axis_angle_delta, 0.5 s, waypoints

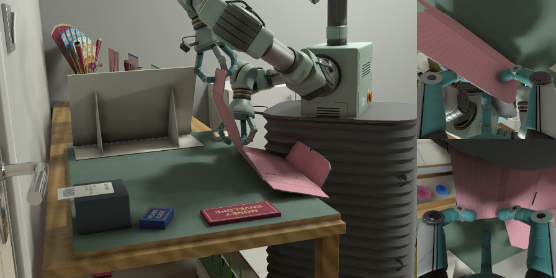R 298 169 30, -4 39 -92, -10 92 39, 42, tips 0 -28 131, 26 15 132, -26 15 133. L 264 344 268, -33 -3 -94, 94 10 -33, 45, tips 0 31 133, 25 -17 133, -26 -15 132. Base. Camera -333 1695 439, 42 -88 -23, -90 -43 -4

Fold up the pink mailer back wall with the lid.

right position: 0.2 0.2 -1.0; rotation: 0.97 0.20 0.16 1.9; gripper: 4.7; thumb: 0.0 -0.6 0.3; index: 0.0 0.0 0.0; middle: 0.0 0.0 0.0
left position: -11.4 -1.1 -3.3; rotation: -0.12 0.99 -0.01 8.9; gripper: 4.4; thumb: 0.0 -0.3 0.0; index: 0.1 0.2 -0.1; middle: -0.1 0.0 0.0
base: 0.0 0.0 0.0
